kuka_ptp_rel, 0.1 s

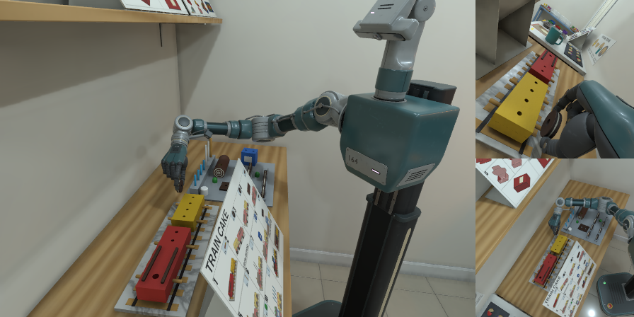R joints 18 61 -5 78 110 -78 -67, 506 -381 104, 10 28 -95, 51 81 30, 25, tips 15 20 124, 15 75 125, 6 45 63, -10 42 56, -22 41 51. Torso joints 702. Base. Camera 706 475 615, -40 -81 -43, -90 43 3

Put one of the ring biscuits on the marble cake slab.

PTP_REL {A1 1.65, A2 -1.78, A3 -1.18, A4 -2.52, A5 -0.97, A6 -0.14, A7 -1.41}
GRIP(9.3)
